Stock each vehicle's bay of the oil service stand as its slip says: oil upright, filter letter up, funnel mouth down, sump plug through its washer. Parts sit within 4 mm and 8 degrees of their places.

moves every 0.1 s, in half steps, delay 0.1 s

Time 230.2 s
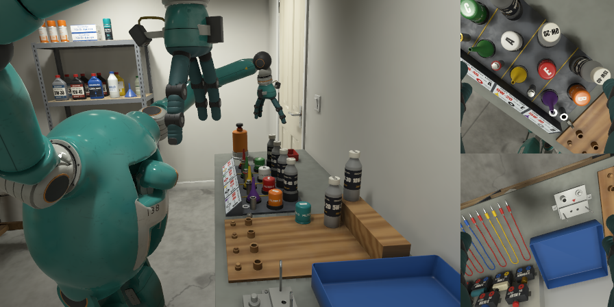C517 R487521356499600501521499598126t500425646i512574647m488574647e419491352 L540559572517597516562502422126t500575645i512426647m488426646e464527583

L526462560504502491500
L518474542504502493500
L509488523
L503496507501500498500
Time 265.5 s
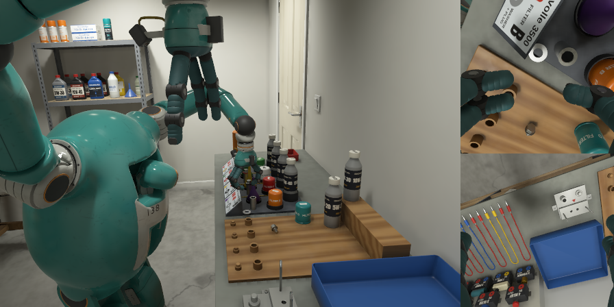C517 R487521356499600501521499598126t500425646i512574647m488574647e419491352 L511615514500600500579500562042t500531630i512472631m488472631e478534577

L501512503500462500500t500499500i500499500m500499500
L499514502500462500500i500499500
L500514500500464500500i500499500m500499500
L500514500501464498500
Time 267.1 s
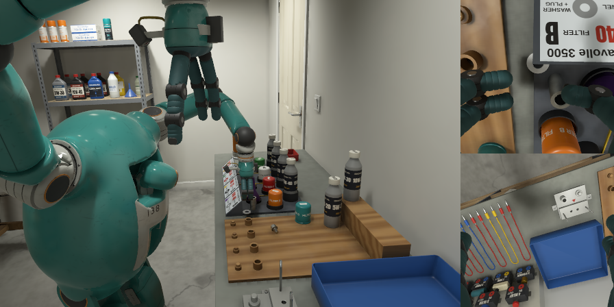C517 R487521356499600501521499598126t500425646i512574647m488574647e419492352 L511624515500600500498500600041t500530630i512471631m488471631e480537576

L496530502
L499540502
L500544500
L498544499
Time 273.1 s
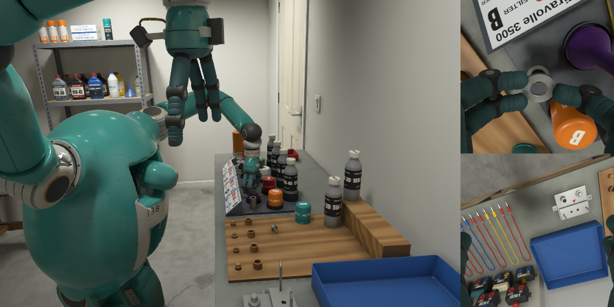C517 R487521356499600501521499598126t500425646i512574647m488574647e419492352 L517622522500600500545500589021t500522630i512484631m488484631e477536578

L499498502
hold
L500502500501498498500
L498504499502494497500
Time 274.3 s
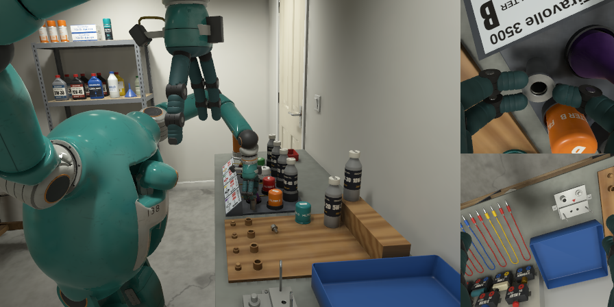C517 R487521356499600501521499598126t500425646i512574647m488574647e419492352 L517629522506600503538495592021t500522630i512484631m488484631e479538577

hold
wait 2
Lt500498499i500502500m500502499
Lt500500501i500500501m500501500
Lt500502500i500498500m500498500
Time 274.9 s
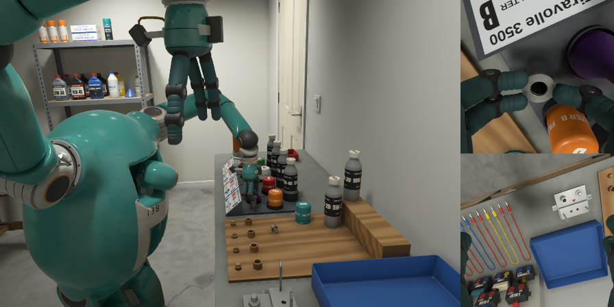C517 R487521356499600501521499598126t500425646i512574647m488574647e419492352 L517629522506600503538495592021t500522630i512484631m488484631e479539577

Lt500503500i500497500m500497500
Lt500504500i500495500m500495500
Lt500507500i500491500m500490500
Lt500505500i500490500m500490500
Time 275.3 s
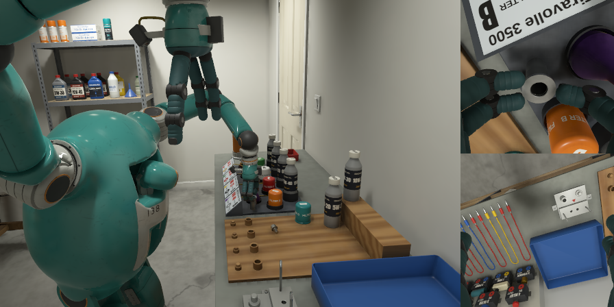C517 R487521356499600501521499598126t500425646i512574647m488574647e419492352 L517629522506600503538495592028t500526630i512481631m488480631e479539577

Lm500493499
Lt500500499
hold
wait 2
L500488500
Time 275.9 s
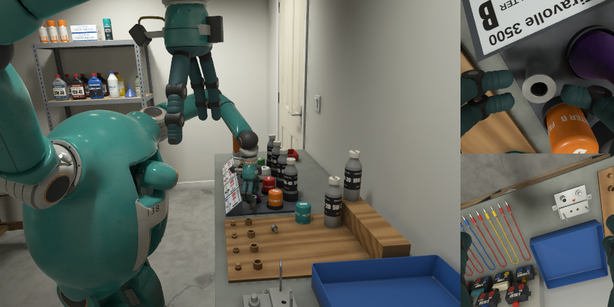C517 R487521356499600501521499598126t500425646i512574647m488574647e419492352 L517629522506600503538495592040t500529629i512472631m488472630e479539577

L500466500
L500452496499504502500
L505448489498512503500
L510458473498520506500
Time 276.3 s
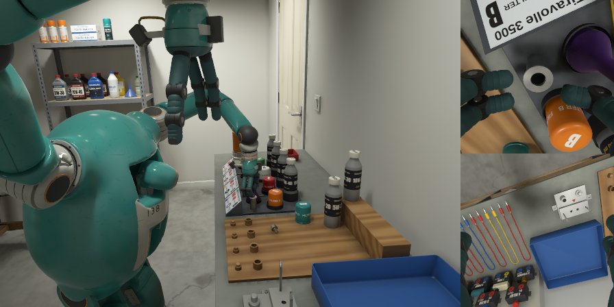C517 R487521356499600501521499598126t500425646i512574647m488574647e419492352 L517623522505600503539495592040t500529629i512472631m488472630e477536578

L517470452498524506500e535494472
L519482438498524506500e546496463
L518488443497522505500
L513492458498516503500
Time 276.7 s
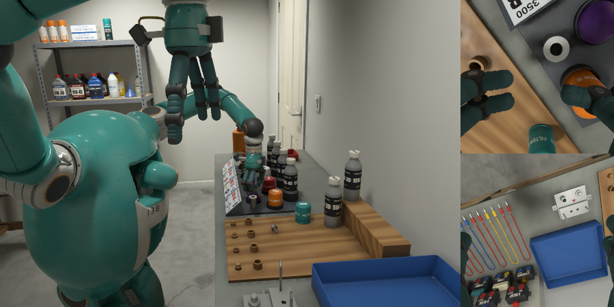C517 R487521356499600501521499598126t500425646i512574647m488574647e419491352 L520616513502600501553498585040t500529629i512472631m488472630e483535573

L505498482499508502500
L500500496
L500500500
hold
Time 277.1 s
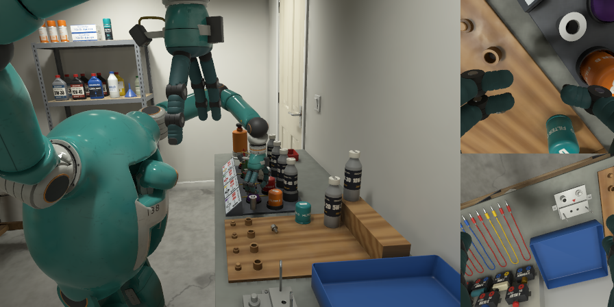C517 R487521356499600501521499598126t500425646i512574647m488574647e419491352 L521615507500600500560500580040t500529629i512472631m488472630e487535569

Lt500502502i500499501m500498502
Lt500511511i500489510m500489510
Lt500527517i500472516m500472516
Lt500533514i500466513m500466513
Lt500530506i500472506m500471506
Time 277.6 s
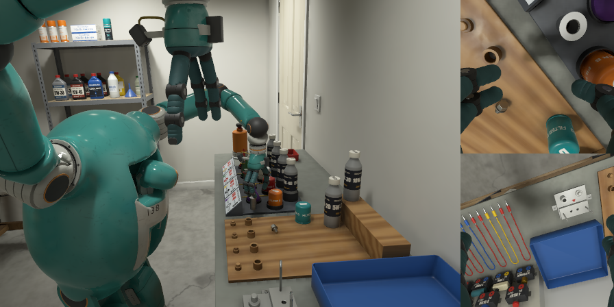C517 R487521356499600501521499598126t500425646i512574647m488574647e419491352 L521615507500600500560500580079t500548644i512452645m488452644e487535569

Lt500520500i500485501
Lt500511498i500490499m500490499
hold
hold
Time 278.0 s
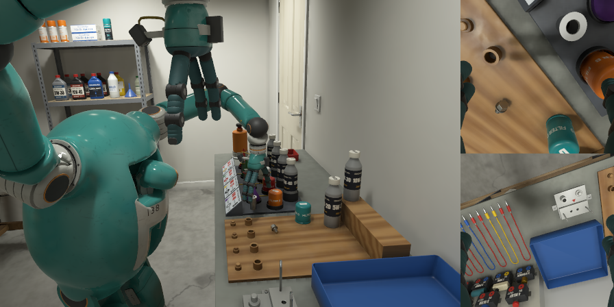C517 R487521356499600501521499598126t500425646i512574647m488574647e419491352 L521615507500600500560500580126t500574646i512428647m488428647e487535569

L500500496498502499500t500491500i500509500m500510500
L503498492496504495500t500487500i500512500m500513500
L502498489494506494500t500488500i500511500m500512500
L502498489493506493500t500492500i500510500m500511500
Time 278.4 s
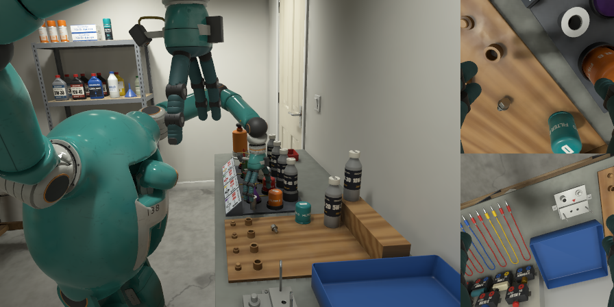C517 R487521356499600501521499598126t500425646i512574647m488574647e419491352 L522615506502600498561500579110t500564646i512437647m488437647e487535570

L503498488491508492500t500494500i500511500m500512500
L504498486489510491500t500495500i500511500m500512500
L505498482489510491500t500494500i500511500m500511500
L505498482488510492500t500493500i500511500m500512500
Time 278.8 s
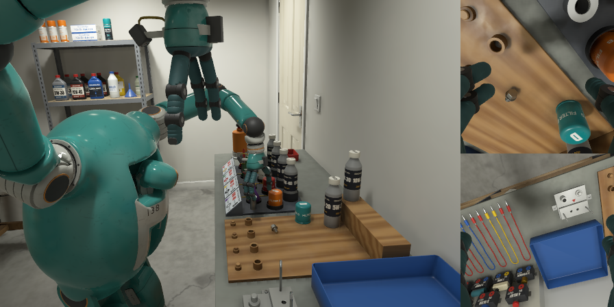C517 R487521356499600501521499598126t500425646i512574647m488574647e419491352 L523614503508599491566501575089t500556646i512449647m488451647e485535571

L505498482487510491500t500492500i500511500m500512500
L505500482486510489500t500492500i500511500m500512500
L506500480486512489500t500491500i500512500m500512500
L506498480485512490500t500491500i500512500m500512500
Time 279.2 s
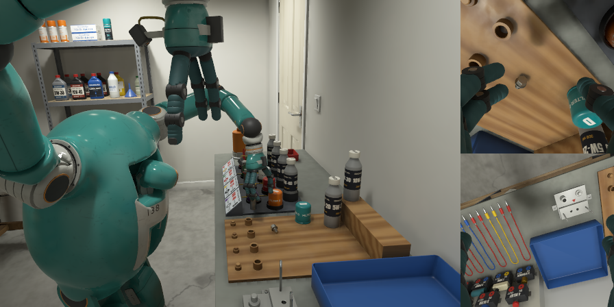C517 R487521356499600501521499598126t500425646i512574647m488574647e419491352 L524614498515597479573503569063t500546646i512464647m488467647e483536573

L507496478482512491500t500491500i500513500m500511500
L505498477482512491500t500489500i500506500m500506500
L505500477482512491500t500488500i500506500m500504500
L507500478482514491500t500487500
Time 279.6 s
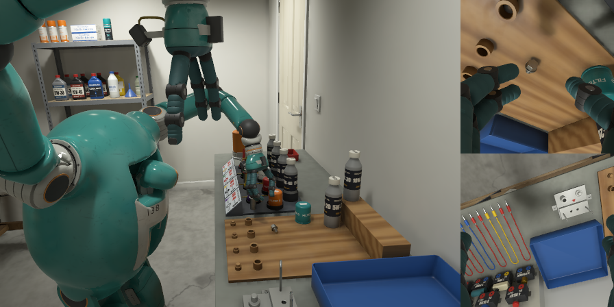C517 R487521356499600501521499598126t500425646i512574647m488574647e419491352 L525613493519593468578506562042t500535646i512474647m488476647e481537575

L508500477482514491500t500498499i500504499m500503499
L508500477482512491500t500496498i500506498m500505498
L508504477481512492500t500497499i500502499m500501499
L508506477479514491500t500493499i500503500m500502500
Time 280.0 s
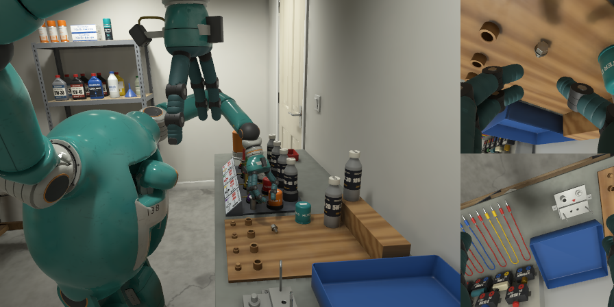C517 R487521356499600501521499598126t500425646i512574647m488574647e419491352 L527613488521586454584508553030t500527645i512480646m488480646e480539576

L507508478481514492500t500494499i500502500m500502500
L507510478480514494500
L508512481480514494500t500501501i500497501m500497501
L506516483480514494500
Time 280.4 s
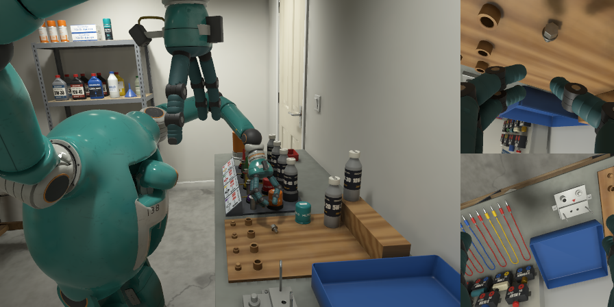C517 R487521356500600501521499598126t500425646i512574647m488574647e419491352 L529615483519577440590511543022t500521644i512482646m488482646e480542577

L507518485482512495500
L507522490483512496500
L507524493482512498500i500499500
L507524497482510498500
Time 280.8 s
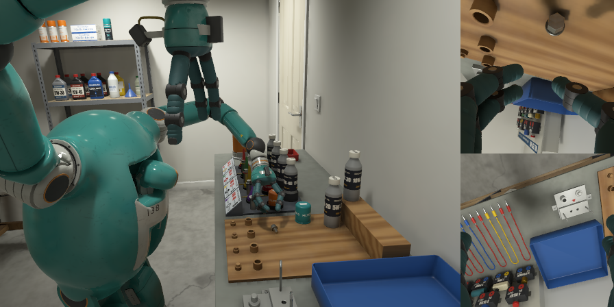C517 R487521356500600501521499598126t500425646i512574647m488574647e419491352 L531619480515567427594513532027t500523645i512478647m488478647e481551577

L503522499483510496500
L502520501483510496500
L502520504487508499500
L502518504491506499500
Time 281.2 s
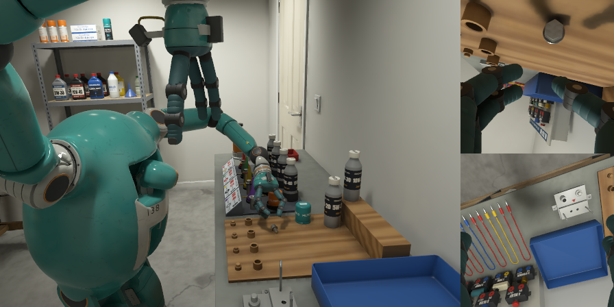C517 R487521356500600501521499598126t500425646i512574647m488574647e419491352 L531623480511559420596515524028t500523645i512478647m488478647e480559578

L501516503494504498500
L501514503
L501512503
L501510503
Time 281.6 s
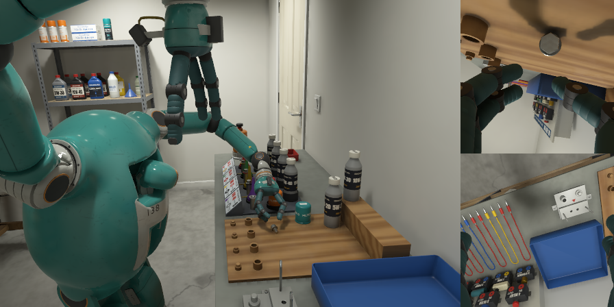C517 R487521356500600501521499598126t500425646i512574647m488574647e419491352 L532626480510556417597515521028t500523645i512478647m488478647e478565578

hold
hold
hold
L502508508
L504516517
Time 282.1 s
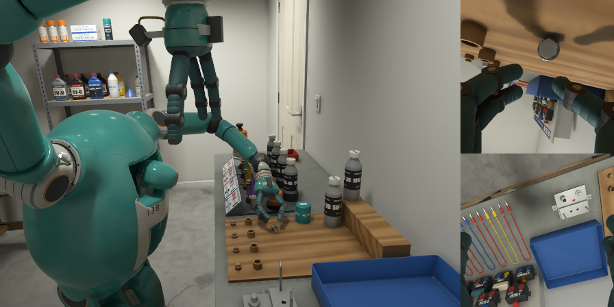C517 R487521356499600501521499598126t500425646i512574647m488574647e419491352 L532627481510556417597515521028t500523645i512478647m488478647e478565578

L503522514
L503522507
L502522501
L500518500
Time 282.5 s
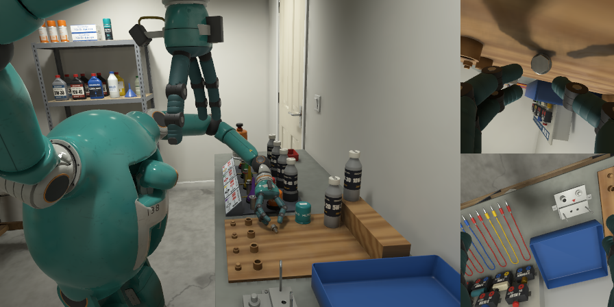C517 R487521356499600501521499598126t500425646i512574647m488574647e419491352 L532632483510556417597515521028t500523645i512478647m488478647e478568578

L500516500
L500514500
L500510500
hold
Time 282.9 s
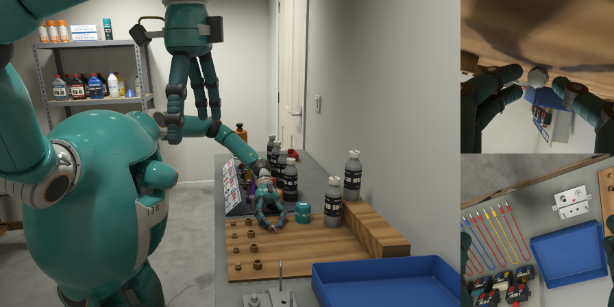C517 R487521356499600501521499598126t500425646i512574647m488574647e419491352 L532635483510556417597515521028t500523645i512478647m488478647e478571578

hold
L499502497
L500502496
hold
hold
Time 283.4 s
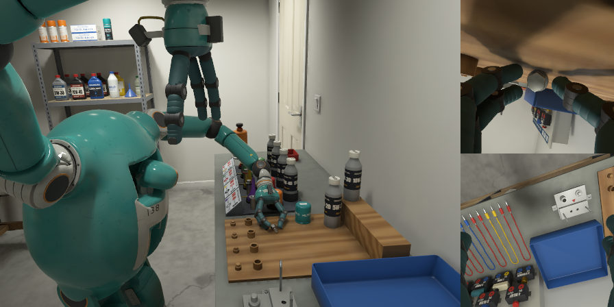C517 R487521356499600501521499598126t500425646i512574647m488574647e419491352 L532636483510556417597515521028t500523645i512478647m488478647e478571577

hold
Lt500496500i500505500m500505500
hold
Lt500495500m500505500
Lt500496500i500506500m500505500
Lt500496500m500505500
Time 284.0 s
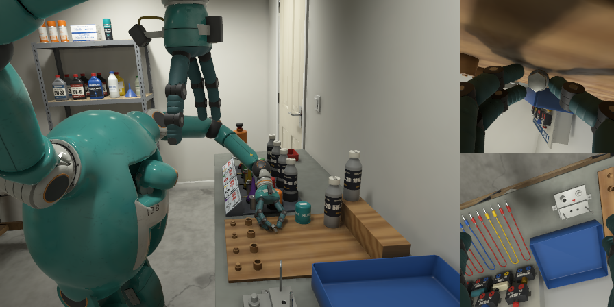C517 R487521356499600501521499598126t500425646i512574647m488574647e419491352 L532635483509556417597515521021t500519645i512480647m488482647e478571577

Lt500496500i500506499m500505500
Lt500496500i500507499m500505500
Lt500496500i500507499m500505500
Lt500501500m500505500
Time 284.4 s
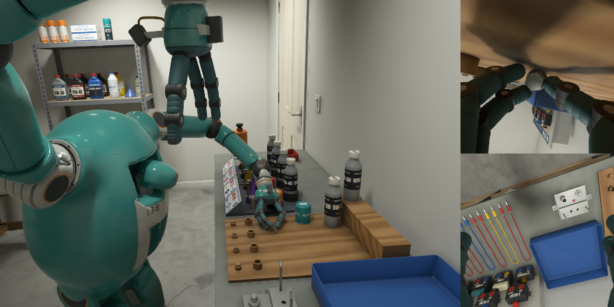C517 R487521356499600501521499598126t500425646i512574647m488574647e419491352 L532635483509556417597516521012t500514645i512481648m488488647e478571577

Lt500501500i500508499m500501499
hold
Li500508499
Li500509499
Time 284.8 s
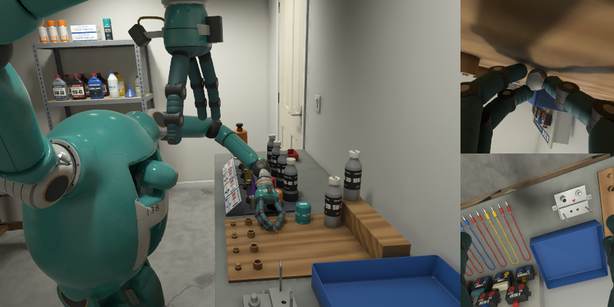C517 R487521356500600501521499598126t500425646i512574647m488574647e419491352 L532635483509556417597516521012t500515646i512482648m488489647e478571577

hold
Li500510498
Li500511498
hold
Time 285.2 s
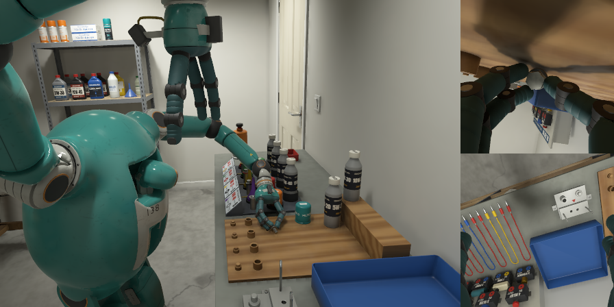C517 R487521356500600501521499598126t500425646i512574647m488574647e419491352 L532635483509556417597516521011t500515646i512484649m488489646e478571577

Li500511498
Lt500499500i500507497
Lt500496498i500509496m500502499
Lt500493497i500512495m500505498
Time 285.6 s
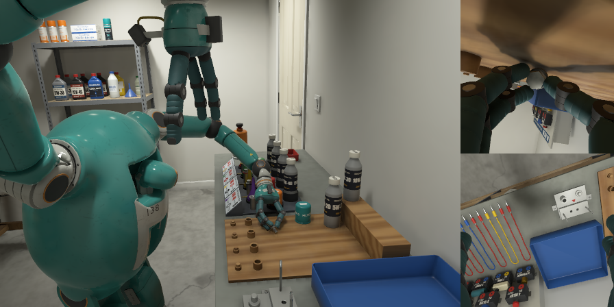C517 R487521356500600501521499598126t500425646i512574647m488574647e419491352 L532635483509555417597516521011t500515646i512485649m488489646e478571577

Lt500492497i500514495m500506498
hold
hold
L504502500
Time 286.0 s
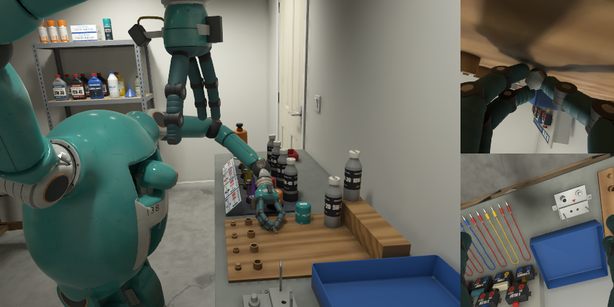C517 R487521356500600501521499598126t500425646i512574647m488574647e419491352 L532635483509555417597516521007t500512644i512485648m488491646e478571577

L504498500
L503494502
L502492501t500495498i500511496m500503499
L500490500t500496499i500509497m500501500
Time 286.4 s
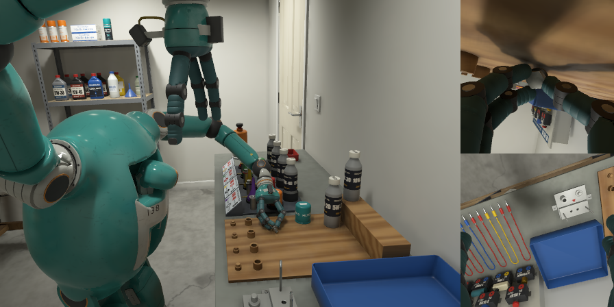C517 R487521356499600501521499598126t500425646i512574647m488574647e419491352 L532635483509556418597515521006t500513645i512486648m488492645e478570577

L500490500
L500492500t500495498
Le506490499
hold
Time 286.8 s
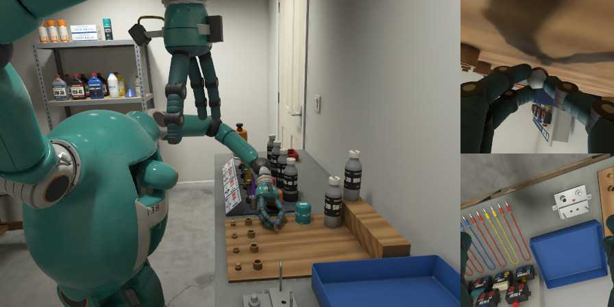C517 R487521356500600501521499598126t500425646i512574647m488574647e419491352 L532633483510556417597515521007t500514645i512487648m488492646e478568578

hold
L501480491502500501500
L503460485504500500500
L503450485514502504500
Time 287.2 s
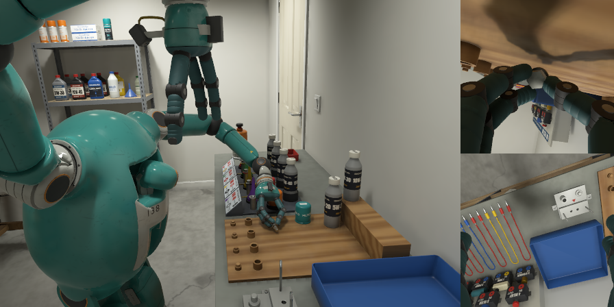C517 R487521356500600501521499598126t500425646i512574647m488574647e419491352 L533630482509556418596515522007t500514645i512487648m488492646e480564577

L500456493525502509500
L498458503530500512500
L493460515530500512500
L490470527530502512500
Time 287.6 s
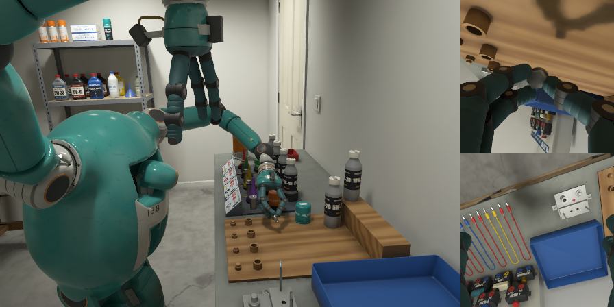C517 R487521356499600501521499598126t500425646i512574647m488574647e419491352 L532622481506568427596517523007t500514645i512487648m488492646e484554575

L487480535531502511500
L488486537531500511500
L488488537530500512500
L488490537530500512500
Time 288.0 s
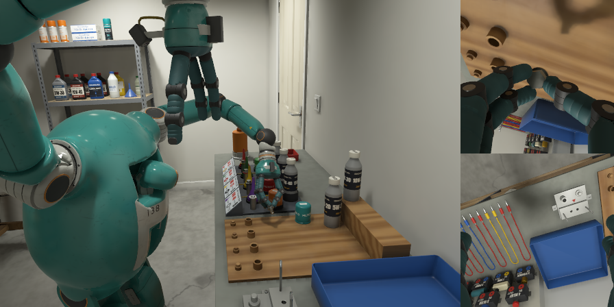C517 R487521356499600501521499598126t500425646i512574647m488574647e419491352 L530617488499583444594519527007t500514645i512487648m488492646e484544574

L488490537528502511500
L487490539528502511500
L487490539531500511500
L488490537531500511500
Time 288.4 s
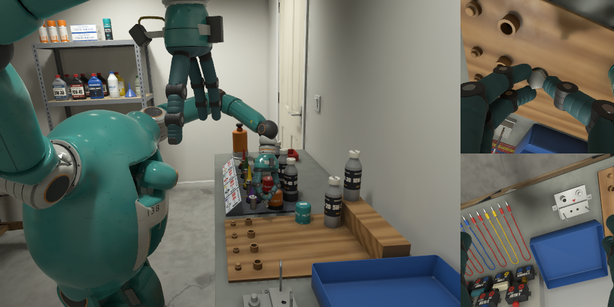C517 R487521356499600501521499598126t500425646i512574647m488574647e419491352 L527615497491593463593521531007t500514645i512487648m488492646e485540572

L488492537531502511500
L488492537530502512500
L488492537530500512500
L488496537530500512500
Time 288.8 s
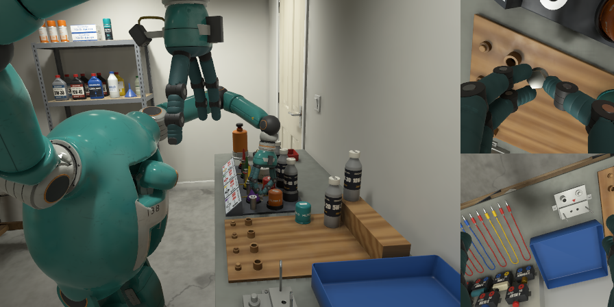C517 R487521356499600501521499598126t500425646i512574647m488574647e419491352 L524613505483597485591521535007t500514645i512487648m488492646e487538570

L488500537531502511500i500507497m500502499
L489506538530502510500t500497499i500504499m500503499
L491508537527500510500t500501502i500500501m500501501
L491512537519500508500t500500503i500500502m500502502
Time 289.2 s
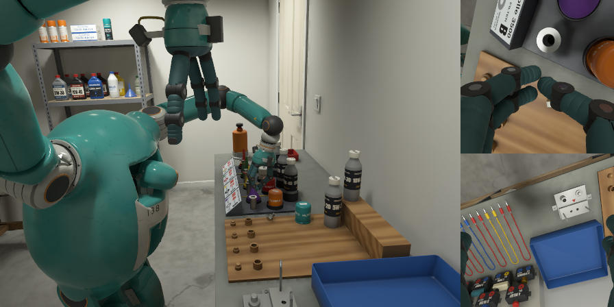C517 R487521356499600501521499598126t500425646i512574647m488574647e419491352 L521613514476597506590520539000t500509643i512496645m488494645e490537566

L491512532509500504500t500499502m500502501
L494510524t500496500
Lt500497499i500502499m500502499
L500500500t500495497i500505498m500505498
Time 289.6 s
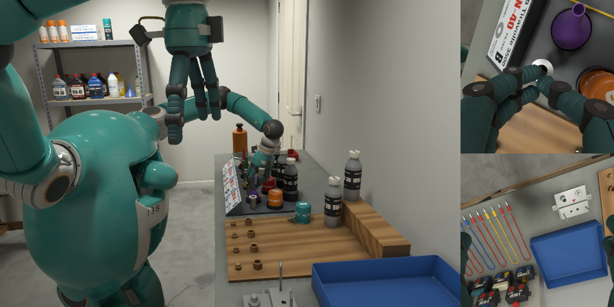C517 R487521356499600501521499598126t500425646i512574647m488574647e419491352 L519615521472595515589520541000t500508646i512496647m488496647e490538567

Lt500492496i500507497m500507497
L500500500t500496498i500504498m500504498
Lt500499500i500501500m500501500
L500500500
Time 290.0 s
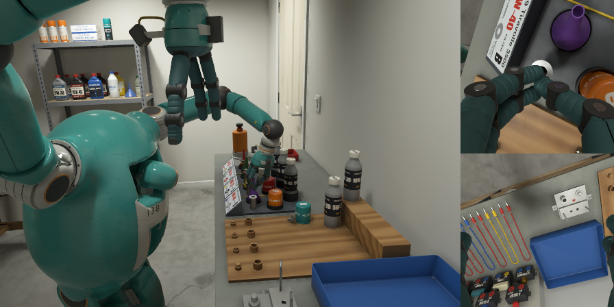C517 R487521356499600501521499598126t500425646i512574647m488574647e419491352 L519615521472595515589520541000t500506644i512497646m488497646e490538567

L505500492501508498500t500503500i500496500m500496500
L511498483502518497500t500510500i500488500m500489500
L515498476504526493500t500515500i500483500m500483500
L518498471505532492500t500513501
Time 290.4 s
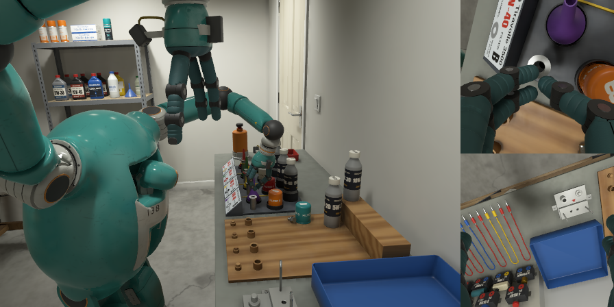C517 R487521356499600501521499598126t500425646i512574647m488574647e419491352 L521615519475595519592518534004t500512645i512491646m488491646e492538565

L518498469504536491500
L520498470504536491500
L520498470503536492500t500501500
L520498470503534492500
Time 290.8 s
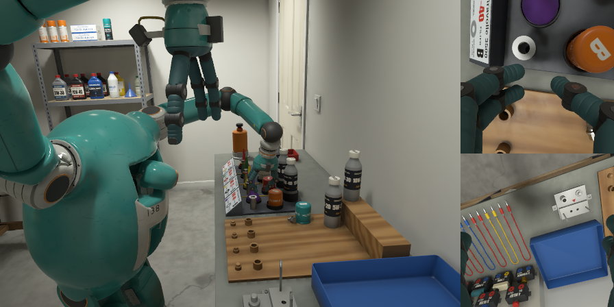C517 R487521356499600501521499598126t500425646i512574647m488574647e419491352 L525615513488596527599510509025t500522646i512480646m488480646e496539560

L520498470501534491500
L520498470499536490500
L520500470499536490500
L520500470499536490500
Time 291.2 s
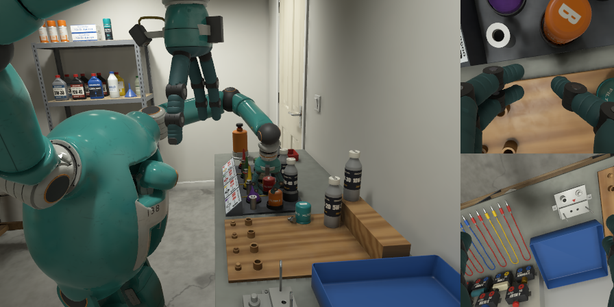C517 R487521356499600501521499598126t500425646i512574647m488574647e419491352 L529614507501596529598504483025t500522646i512479646m488479646e499539555

L520502473499534490500
L522502474498534489500
L522504474498534489500e503496492
L522504474497536491500e502496494
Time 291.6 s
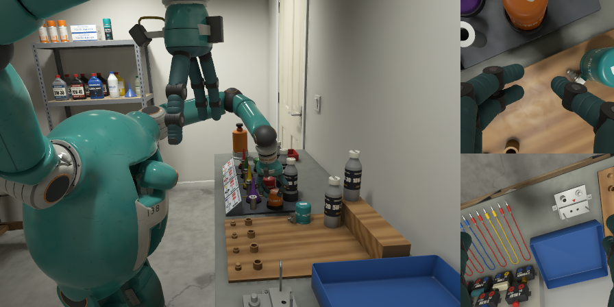C517 R487521356499600501521499598126t500425646i512574647m488574647e419491352 L534615501516595526591496458025t500522646i512479646m488479646e501539553

L521506475497536491500e501500498
L521512478495534492500
L523514479495534492500
L524516482494536491500
